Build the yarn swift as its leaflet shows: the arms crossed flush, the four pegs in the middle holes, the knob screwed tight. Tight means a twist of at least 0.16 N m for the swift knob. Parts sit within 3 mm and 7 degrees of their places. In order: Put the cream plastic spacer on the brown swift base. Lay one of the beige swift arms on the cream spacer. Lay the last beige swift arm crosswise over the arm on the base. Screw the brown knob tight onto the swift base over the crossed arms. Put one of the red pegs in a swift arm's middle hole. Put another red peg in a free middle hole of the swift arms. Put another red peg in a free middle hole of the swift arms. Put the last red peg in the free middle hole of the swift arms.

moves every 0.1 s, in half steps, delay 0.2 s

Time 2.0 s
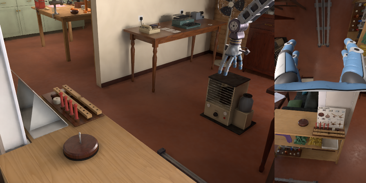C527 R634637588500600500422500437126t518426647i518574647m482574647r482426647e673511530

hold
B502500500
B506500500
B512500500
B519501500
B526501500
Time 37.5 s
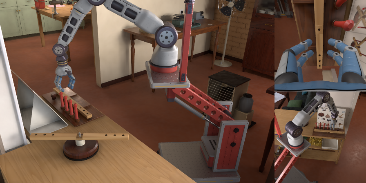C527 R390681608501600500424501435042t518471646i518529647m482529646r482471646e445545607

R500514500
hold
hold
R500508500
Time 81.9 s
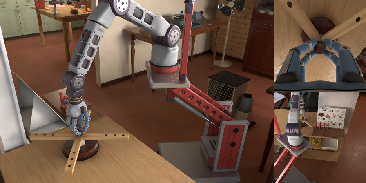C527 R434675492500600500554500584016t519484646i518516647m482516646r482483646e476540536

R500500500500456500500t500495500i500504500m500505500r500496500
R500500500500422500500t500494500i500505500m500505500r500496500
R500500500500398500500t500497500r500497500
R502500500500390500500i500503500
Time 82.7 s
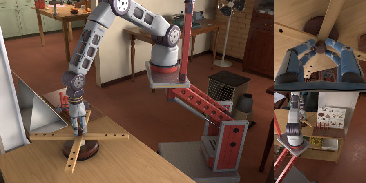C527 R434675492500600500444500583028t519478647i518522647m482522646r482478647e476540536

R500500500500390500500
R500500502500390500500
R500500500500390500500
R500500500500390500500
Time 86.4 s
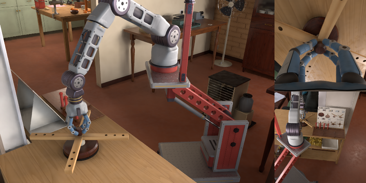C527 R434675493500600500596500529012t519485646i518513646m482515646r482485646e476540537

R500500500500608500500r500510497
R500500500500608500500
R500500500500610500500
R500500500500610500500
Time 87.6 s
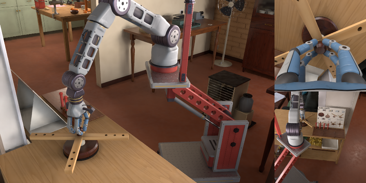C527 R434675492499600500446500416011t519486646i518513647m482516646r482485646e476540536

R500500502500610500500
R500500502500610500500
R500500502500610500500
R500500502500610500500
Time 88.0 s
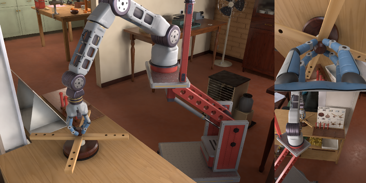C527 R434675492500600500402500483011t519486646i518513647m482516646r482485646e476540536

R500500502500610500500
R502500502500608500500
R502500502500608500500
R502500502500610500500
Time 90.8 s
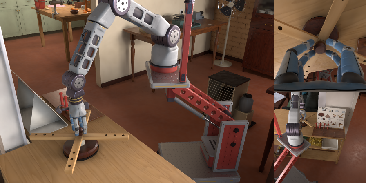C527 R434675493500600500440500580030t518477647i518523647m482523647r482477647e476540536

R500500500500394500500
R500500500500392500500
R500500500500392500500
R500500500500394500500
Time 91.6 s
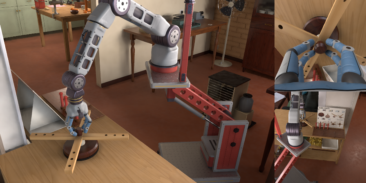C527 R434675493500600500422500438029t518477647i518523647m482523647r482477647e476540536

R500500500500394500500
R500500500500400500500
R500500500500436500500
hold
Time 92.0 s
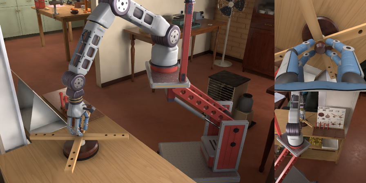C527 R434675493500600500488500401029t518477647i518523647m482523647r482477647e476540536

hold
hold
Rt500504500i500496500m500496500r500503500
Rt500505500i500495500m500495500r500505500
R500500500500502500500t500505500i500495500m500495500r500505500
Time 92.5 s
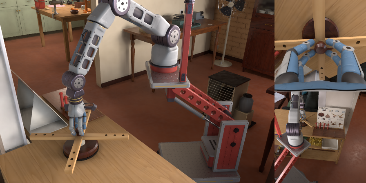C527 R434675493500600500498500400028t518478647i518523647m482522647r482478647e476540536

Rt500505500i500495500m500494500r500505500
Rt500505500i500495500m500494500r500505500
R500500500500502500500t500505500i500495500m500499500r500505500
R500500500500508500500t500501500i500498500m500498499r500501500
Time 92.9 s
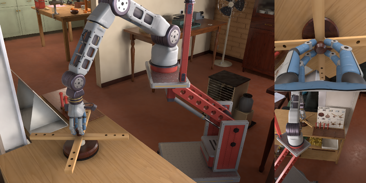C527 R434675493500600500497500400017t518484647i518517647m482517647r482483647e476540536

R500500500500512500500t500504498i500493498m500492497r500506498
R500500500500518500500t500508496i500488495m500485494r500511495
R500500500500530500500m500487495
R500500500500556500500
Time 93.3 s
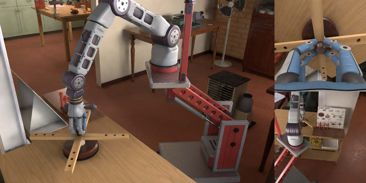C527 R434675493500600500488500401013t518486647i518515647m482516647r482485647e476540536

R500500500500580500500m500488496
R500498500500592500500
R500498500500594500500r500510496
R500500500500594500500m500487495
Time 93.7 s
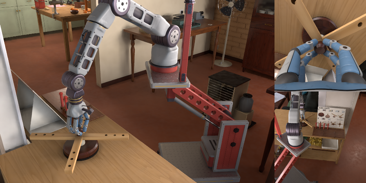C527 R434675492500600500439500420012t519487646i518515646m482515647r482485646e476541536

R500500502500594500500i500489495r500511496
R500498502500596500500t500508497i500487495m500486495r500512495
R500498502500596500500t500509496i500487494m500485494r500513494
R500500502500594500500i500486494r500514494
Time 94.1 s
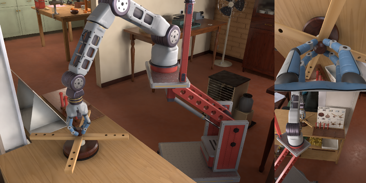C527 R434675492500600500402500479012t519487646i518515646m482515646r482485646e476541536

R500500502500594500500t499509496
R500498502500596500500r500513495
R502498502500590500500
R500498502500556500500
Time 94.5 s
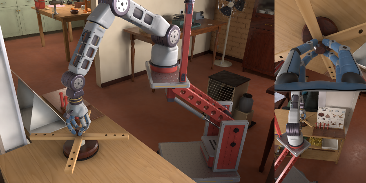C527 R434676492500600500412500547009t519487646i518513646m482514646r482487645e476541536

R500498500
R500498500500506500500
hold
hold
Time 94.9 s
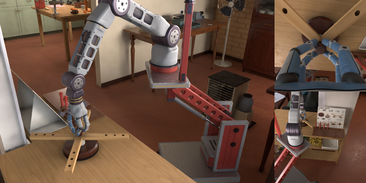C527 R434676492500600500425500566010t519486646i518512645m482514646r482488645e476541536

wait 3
R500496502
hold
hold
Rt500505498i500494498m500493497r500505498
Rt500499500i500499500m500499500r500501500
Ri500501500m500501500r500499500
hold
Rt500500499i500501499m500501499r500499499
Rt500500499m500502500
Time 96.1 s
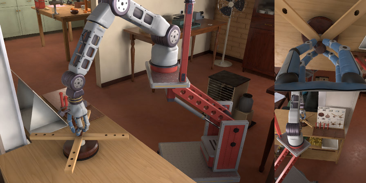C527 R434675493500600500426500567015t519484646i518515646m482515646r482486646e476540537

Rt499496499i500503499m500505500r500496499
Rt499491500i500509500m500509500r500490500
Rt499490500i500510500m500508500r500488500
Rt500494501i500508501r500491501
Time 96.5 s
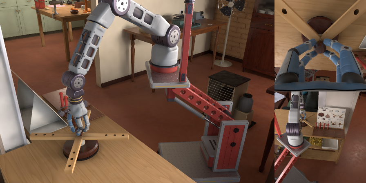C527 R434675493500600500427500568023t519480646i518519646m482519646r482482645e476540537

Rt500499501i500503501r500497501
hold
R500502500i500499500
Rr500501500
hold
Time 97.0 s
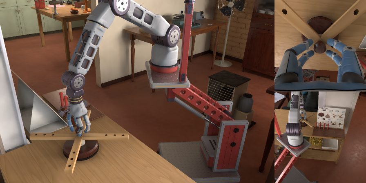C527 R434675493500600500427500568035t519475647i518526647m482524646r482474646e476540537

hold
R497478508500496500500
R490456521500490500500
R475454548500480500500
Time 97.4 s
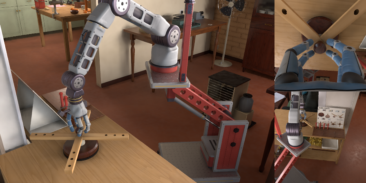C527 R434674493500600500426500567034t519475647i518525646m482524646r482474646e476539537

R462466570502470500500
R459476582500464500500
R459482584500462500500
R457484584500464500500
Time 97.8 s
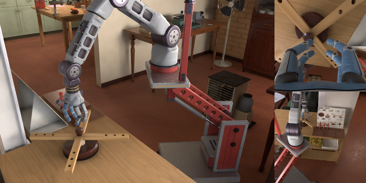C527 R427666507500600500414500551034t519475647i518525646m482524646r482474646e474532547

R457484584502464500500
R457486584502462500500
R457488584500462500500
R457492584500464500500
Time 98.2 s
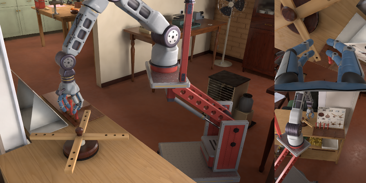C527 R418662525500600500403500525034t519475647i518525646m482524646r482474646e469528558

R457494584502464500500
R457494584502464500500
R455496584500464500500
R455500584500462500500
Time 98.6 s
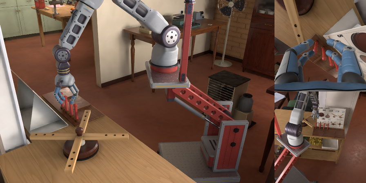C527 R408661543500600500400500497034t519475647i518525646m482524646r482474646e464527569

R457502584500462500500
R457504586502464500500
R457508586502464500500
R457510584500462500500
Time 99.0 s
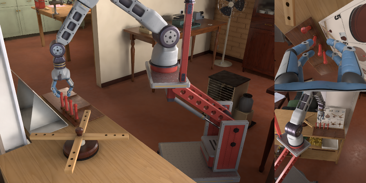C527 R399661562500600500405500470034t519475647i518525646m482524646r482474646e459528580

R457508584500464500500
R457510582500464500500
R462518576500466500500
R472526555502476502500
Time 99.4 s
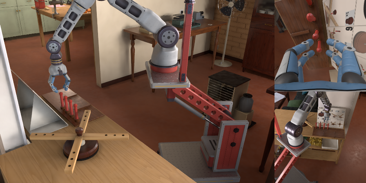C527 R389663580500600500417500445034t519475647i518525646m482524646r482474646e453532591

R485532531502488502500
R493522511
R498508504500498500500
hold
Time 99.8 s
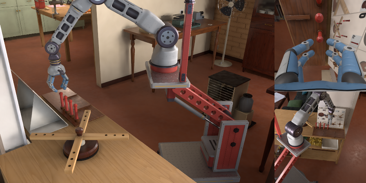C527 R385669588500600500424500436034t519475647i518525646m482524646r482474646e449537595

hold
R500510500
R500520500
R500530500
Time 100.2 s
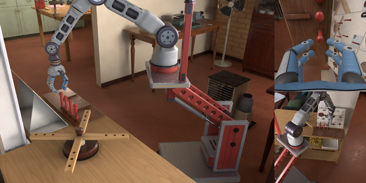C527 R385669588500600500424500435034t519475647i518525646m482524646r482474646e449538595

R500538500
R500542500
R502540500
R500530500
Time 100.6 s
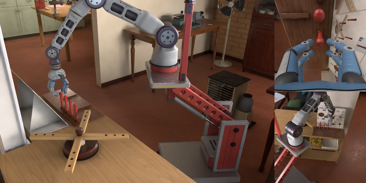C527 R385677588500600500424500435034t519475647i518525646m482524646r482474646e446543595

R500518500
R500508500
hold
hold
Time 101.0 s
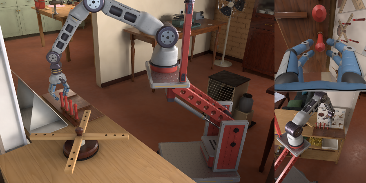C527 R385682588500600500424500435034t519475647i518525646m482524646r482474646e445546595

Rt500503499i500499500m500499500r500501500
Rt500506499i500495500m500496500r500505500
Rt500505500
Rt500504500i500495500m500496500r500505500
Rt500504500i500495500m500496500r500505500
Rt500505500i500495500m500496500r500505500
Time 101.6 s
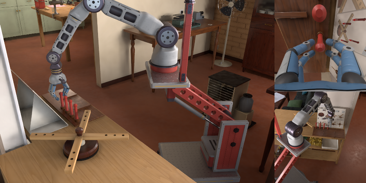C527 R385681588500600500424500435025t519480646i518521646m482521646r482478646e445546595

Ri500495500m500496500r500505500
Rt500504500i500495500m500496500r500505500
Rt500505500i500495500m500496500r500505500
Rt500499500i500501500m500496500r500505500
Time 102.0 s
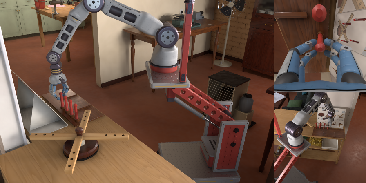C527 R385681588500600500424500435016t519485646i518516647m482517646r482484646e445546595

Rt500499500i500501500m500496501r500505500
R500498500m500496500r500505500
R500486500m500496500r500505500
R500472500m500495500r500505500
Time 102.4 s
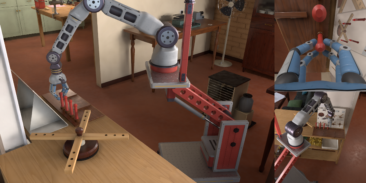C527 R385681588500600500424500435016t519484647i518516647m482513647r482489647e445546595

R500466500m500495500r500505500
R500470500m500495500
R500480500t500503499i500496499m500497499r500503499
Rt500508497i500489496m500491495r500509495
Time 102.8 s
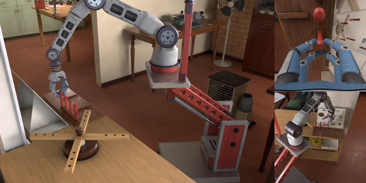C527 R385676588500600500424500435016t519484647i518517647m482508647r482494647e447542595

Rt500503500i500496500m500496500r500502500
Rt500503499i500495498m500493497r500507497
Rt500507497i500489495m500487494r500513494
R500494500t500511495i500483492m500482491r500519490
R500490500
